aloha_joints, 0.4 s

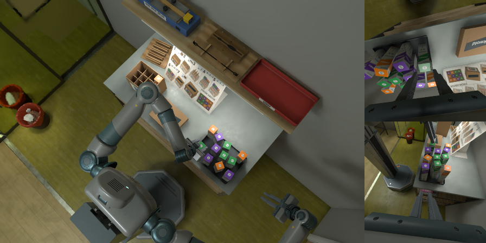R joints 89 78 -80 83 -56 96 -82, 525 -508 262, -2 57 -82, 100 4 0, 16. L joints 108 3 -106 121 70 -81 118, 519 -80 201, 50 -2 -87, 5 100 0, 51. Torso joints 753. Base. Camera 275 -261 1723, 17 22 -96, 68 -74 -5
[1.892, 0.056, -1.847, 2.109, 1.229, -1.414, 2.057, 0.40, 1.557, 1.358, -1.388, 1.455, -0.983, 1.673, -1.434, 0.12, 0.753, 0.000, 0.000, 0.000]

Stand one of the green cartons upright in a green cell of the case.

[1.881, 0.055, -1.855, 2.112, 1.215, -1.411, 2.065, 0.40, 1.556, 1.358, -1.388, 1.453, -0.983, 1.673, -1.436, 0.12, 0.753, 0.000, 0.000, 0.000]
